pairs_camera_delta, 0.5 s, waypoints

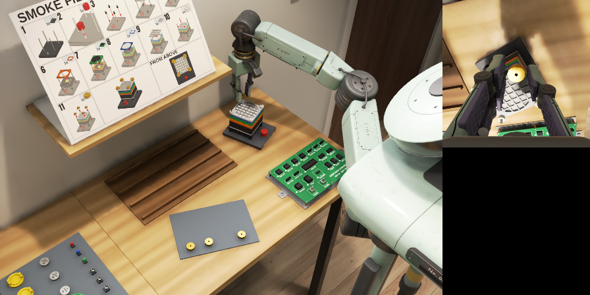R 67 -175 1627, -1 70 71, 87 -34 35, 27. Base. Camera 1164, 1 -70 -71

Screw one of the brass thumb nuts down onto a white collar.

position x=+0 y=+0 z=+0 rotation rx=-0.4 ry=+41.7 rz=+42.4 grip=-13 | base forward=+0 left=+0 turn_left=+0.0
